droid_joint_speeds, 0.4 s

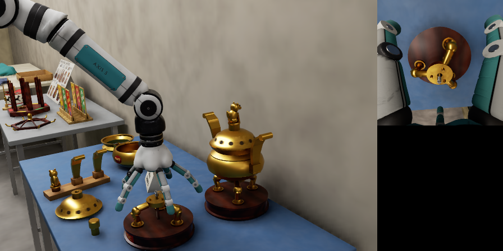R joints 0 59 76 -1 45 37, 701 2 104, 0 -1 -100, 80 -60 1, 158, tips 0 -108 135, 109 -35 131, 67 91 132, -66 92 132, -109 -35 132. Torso joints 777. Base. Camera 735 -1001 587, 6 96 -28, 100 -8 -6

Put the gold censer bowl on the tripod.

[-0.10, -0.27, 0.28, 0.01, -0.10, -0.05, 0.00, 0.000, 0.009, 0.006, -0.014, 0.005, 0.010, -0.012, -0.013, 0.013, 0.010, -0.013, 0.012, 0.020, 0.007, 0.014, 0.000, 0.000, 0.000, 0.000]
